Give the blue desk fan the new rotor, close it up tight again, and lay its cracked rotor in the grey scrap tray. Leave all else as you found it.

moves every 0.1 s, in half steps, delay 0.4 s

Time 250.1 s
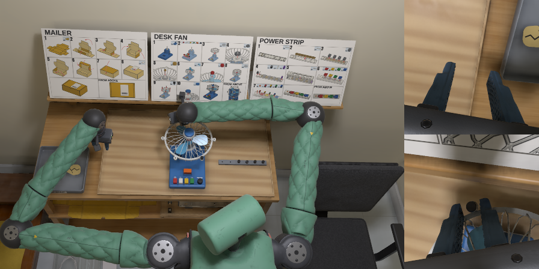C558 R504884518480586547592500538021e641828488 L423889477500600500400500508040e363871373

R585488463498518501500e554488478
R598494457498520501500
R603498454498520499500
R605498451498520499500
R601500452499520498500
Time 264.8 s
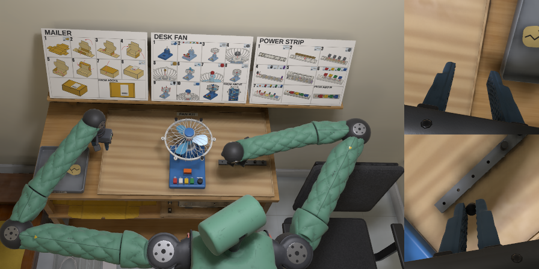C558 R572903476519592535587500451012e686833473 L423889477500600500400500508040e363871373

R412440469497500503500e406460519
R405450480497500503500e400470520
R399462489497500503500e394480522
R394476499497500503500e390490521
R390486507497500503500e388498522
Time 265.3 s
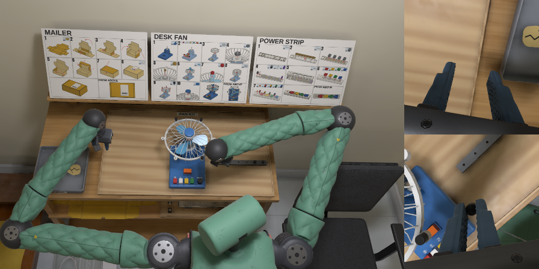C558 R551884465518593532587500451012e665818476 L423889477500600500400500508040e363871373

R393494512e393508520
R402498514499498502500e401510518
R417502514499498502500e417512514
R439508513499500502500
R462518513
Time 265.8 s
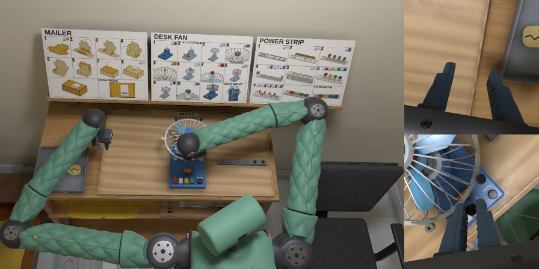C558 R525877464517594529587500451012e637811480 L423889477500600500400500508040e363871373

R484524511
R498524507
R503514503
hold
R503498497
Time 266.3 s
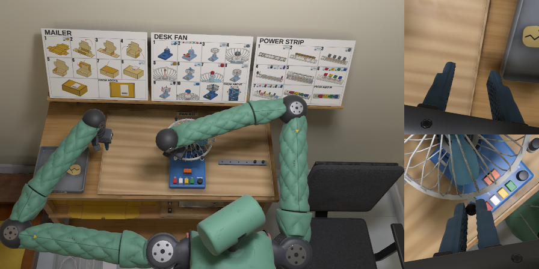C558 R504880468516595527587500451012e618813483 L423889477500600500400500508040e363871373

hold
hold
hold
hold
R504496499
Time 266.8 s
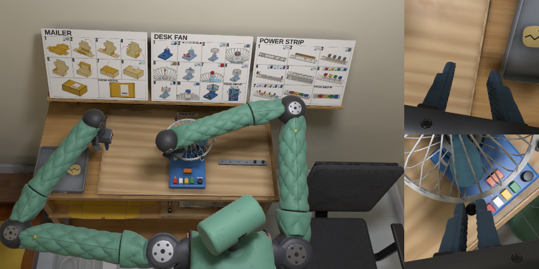C558 R504883469515595527587500451012e617815484 L423889477500600500400500508040e363871373

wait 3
R501502496
R502506493
R502508493
R501510498
R501510498
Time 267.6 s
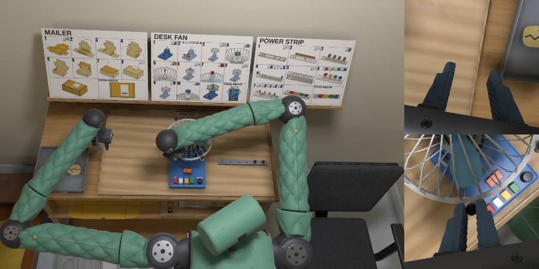C558 R504883469515595527587500451012e618815484 L423889477500600500400500508040e363871373

R501510498
hold
hold
hold
R504508499
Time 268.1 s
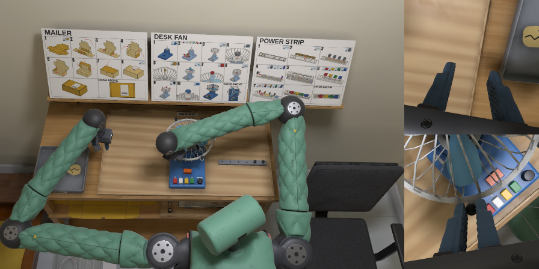C558 R504886468516595527587500451012e617816484 L423889477500600500400500508040e363871373

R504514499
R504516499
R504518499498500501500
R504516499
hold
hold
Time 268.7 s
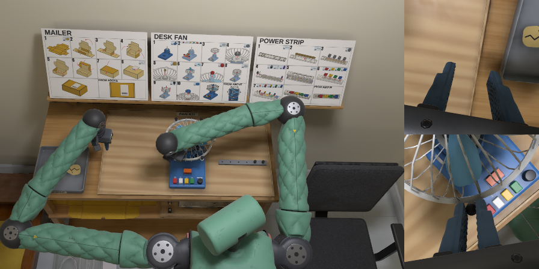C558 R504887468515595528587500451012e617817485 L423889477500600500400500508040e363871373

R501502498
R501496498
hold
hold
hold
hold
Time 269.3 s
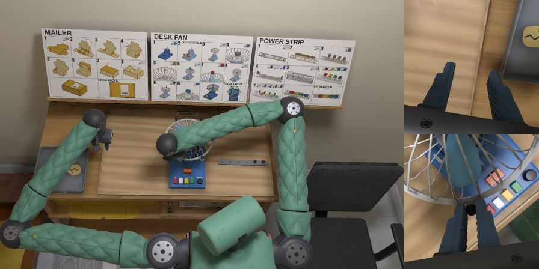C558 R504888468515595527587500451012e617818485 L423889477500600500400500508040e363871373

R501494498501500502510
R501494498501500502509
hold
hold
R503496497
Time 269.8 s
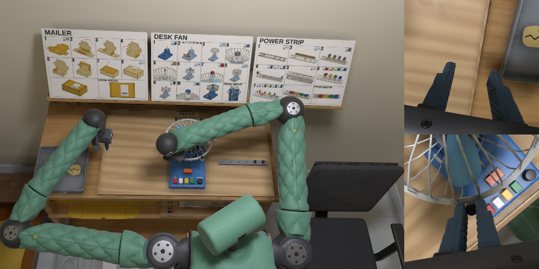C558 R504888468515595527587500451012e617818485 L423889477500600500400500508040e363871373

R500484494
R499470490
R505462488500502500500
R515462487500504500500
R537472491500510500500e523484491
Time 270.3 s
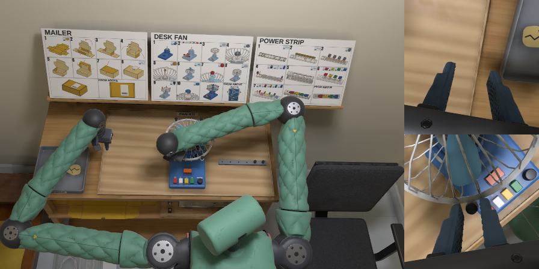C558 R504888468515595527587500451021e617818485 L423889477500600500400500508040e363871373

R560482497500516500500
R585484499500522500500
R602486500500526500500
R611490502499530498500
R614498505499532498500e593502484
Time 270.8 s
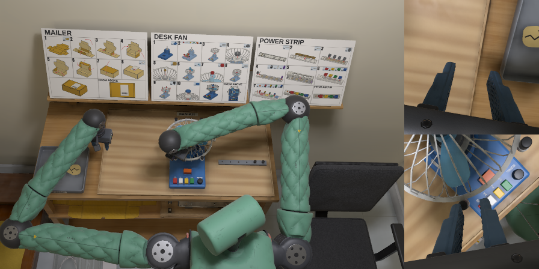C558 R509880466516595526585500447021e620813483 L423889477500600500400500508040e363871373

R613512509500532500500e594508481
R606524515500532500500e591520484
R600538521499532498500e582530489
R595550527499532498500e577540492
R589556528500530500500e573544492
